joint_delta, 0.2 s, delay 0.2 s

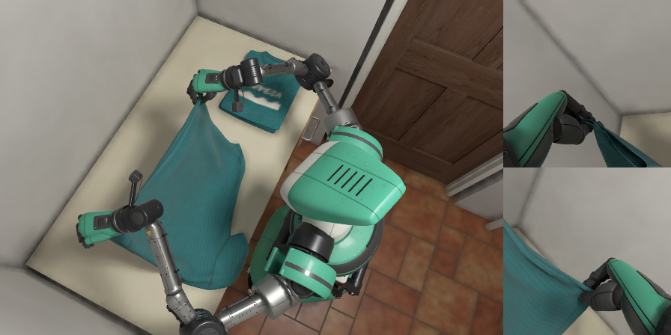R joints 101 45 -51 108 68 -85 38, 544 -118 1209, 29 11 -95, 90 31 31, 0, tips 14 42 125, 21 53 126, 6 52 126, -12 47 121, -28 49 110. L joints 121 57 -79 97 47 -94 61, 601 354 1224, 34 24 -91, -76 -51 -41, 0, tips 16 -47 122, 23 -55 127, 3 -46 125, -13 -47 122, -28 -49 109. Torso joints 213. Base. Camera 156 348 2187, 14 -33 -93, -90 -44 2

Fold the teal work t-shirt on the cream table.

R475491457462441566501500t506539478i498477489m499488494r500500500l500501500 L470478491452482568491500t503470483i495529486m502509495r500499500l500500500
